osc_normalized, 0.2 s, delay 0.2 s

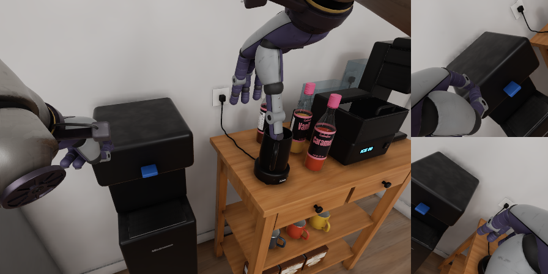R 334 -205 1316, 0 0 -100, 100 -5 0, 106, tips 16 -12 136, 28 115 137, 5 116 138, -18 116 134. L 417 65 1194, 11 -2 -99, -98 16 -11, 0, tips 36 -86 104, 29 -124 133, 5 -28 84, -11 -25 77. Camera 55 -28 1466, 81 -27 -53, -32 -95 0

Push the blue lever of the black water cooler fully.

[0.000, 0.000, 0.000, 0.000, 0.000, 0.000, -1.00, 0.000, 0.000, 0.000, 0.000, 0.000, 0.000, 0.000, 0.000, 0.000, 0.000, 0.000, 0.000, 0.130, -0.116, -0.192, -0.004, -0.051, -0.052, 1.00, 0.000, 0.000, 0.000, 0.000, 0.000, 0.000, 0.000, 0.000, 0.000, 0.000, 0.000, 0.000]
